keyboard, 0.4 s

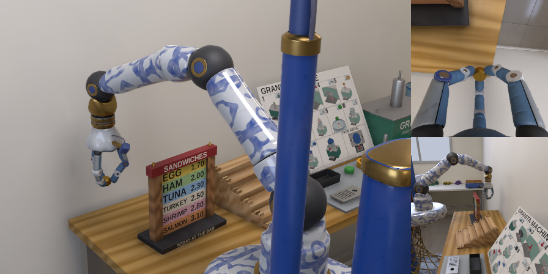R -250 708 1426, -1 100 0, -98 0 -22, 21, tips 0 -18 146, 16 9 146, -16 9 146. Base. Camera 865, 0 38 92, 100 -1 0

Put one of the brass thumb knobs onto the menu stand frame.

> d37 r47 s19 q46 x15 thumb 0 -3 1 index 3 2 2 middle -3 2 2
